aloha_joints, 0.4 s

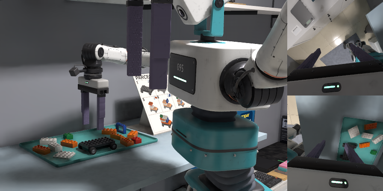R joints 81 78 -72 126 93 -98 23, 348 -331 149, 0 1 -100, 43 -90 0, 84. L joints -6 133 24 82 132 -107 10, 372 427 428, 0 0 -100, 0 -100 0, 128. Torso joints 389. Base. Camera 537 1010 507, -26 -95 -18, -96 27 2
[-0.103, 2.319, 0.412, 1.431, 2.310, -1.864, 0.179, 1.00, 1.407, 1.356, -1.265, 2.197, 1.630, -1.704, 0.398, 0.66, 0.389, 0.000, 0.000, 0.000]

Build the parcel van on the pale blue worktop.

[-0.103, 2.320, 0.413, 1.432, 2.309, -1.864, 0.179, 1.00, 1.333, 1.660, -1.264, 2.119, 1.625, -1.622, 0.023, 0.66, 0.388, 0.000, 0.000, 0.000]
